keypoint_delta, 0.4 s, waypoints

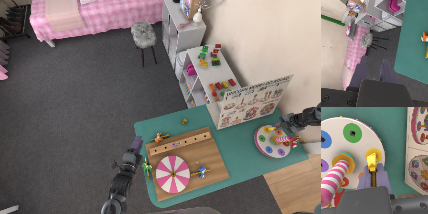R 695 777 172, 0 100 -1, -32 1 95, 12. L -107 679 83, 22 38 90, 13 90 -41, 28. Base. Head -6 69. Camera 880, 0 93 36, 100 0 0

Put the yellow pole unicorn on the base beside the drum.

R500500500506500485494500519 L500501500500499501499499501 B500500500
